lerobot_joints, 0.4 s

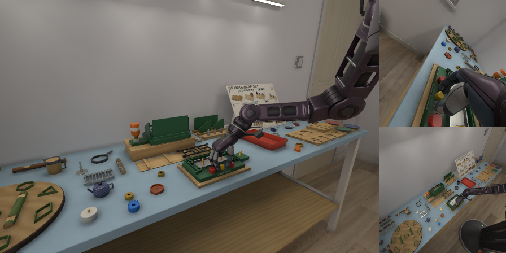R joints 4 31 -24 93 49 -52 -34, 411 -145 36, 0 0 -100, 65 76 0, 24, tips 13 21 104, 20 57 106, 5 57 105, -8 34 56, -18 33 50. Torso joints 802. Base. Camera 175 391 355, 55 -79 -29, -82 -57 -1
{"j1.pos": 3.7, "j2.pos": 30.7, "j3.pos": -24.1, "j4.pos": 93.5, "j5.pos": 49.3, "j6.pos": -52.1, "j7.pos": -34.5, "grip.pos": 30, "thumb_x.pos": 12.5, "thumb_y.pos": 20.9, "thumb_z.pos": 104.0, "index_x.pos": 19.9, "index_y.pos": 57.4, "index_z.pos": 105.6, "middle_x.pos": 5.2, "middle_y.pos": 57.2, "middle_z.pos": 105.4, "ring_x.pos": -8.2, "ring_y.pos": 33.8, "ring_z.pos": 55.7, "little_x.pos": -17.7, "little_y.pos": 32.6, "little_z.pos": 50.3, "t1.pos": 802.3, "forward.pos": 0.0, "left.pos": 0.0, "turn_left.pos": 0.0}

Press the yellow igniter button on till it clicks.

{"j1.pos": 3.7, "j2.pos": 30.7, "j3.pos": -24.1, "j4.pos": 93.4, "j5.pos": 49.2, "j6.pos": -52.1, "j7.pos": -34.4, "grip.pos": 17, "thumb_x.pos": 12.6, "thumb_y.pos": 24.9, "thumb_z.pos": 105.0, "index_x.pos": 19.9, "index_y.pos": 51.4, "index_z.pos": 105.6, "middle_x.pos": 5.2, "middle_y.pos": 52.2, "middle_z.pos": 105.4, "ring_x.pos": -8.2, "ring_y.pos": 33.8, "ring_z.pos": 55.7, "little_x.pos": -17.5, "little_y.pos": 32.6, "little_z.pos": 50.3, "t1.pos": 802.3, "forward.pos": 0.0, "left.pos": 0.0, "turn_left.pos": 0.0}
